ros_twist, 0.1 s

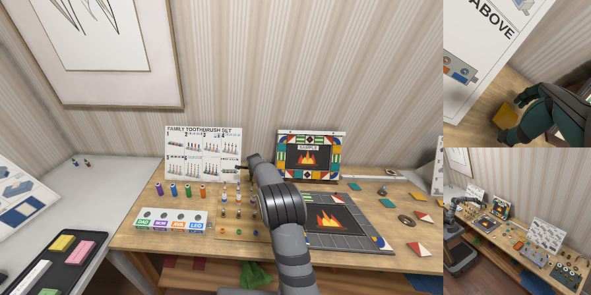R 630 35 31, 1 0 -100, 95 -32 1, 53, tips 12 6 105, 18 72 106, 3 73 106. Base. Camera 29 165 615, 83 6 -55, 7 -100 0

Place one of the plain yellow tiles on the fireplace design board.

twist: {linear: {x: -0.008, y: 0.001, z: -0.039}, angular: {x: 0.00, y: 0.00, z: 0.00}}
gripper: {position: 0.053}
thumb: {thumb_x: 0.000, thumb_y: 0.000, thumb_z: 0.000}
index: {index_x: 0.000, index_y: 0.000, index_z: 0.000}
middle: {middle_x: 0.000, middle_y: 0.000, middle_z: 0.000}
cmd_vel: {linear: {x: 0.000, y: 0.000}, angular: {z: 0.00}}
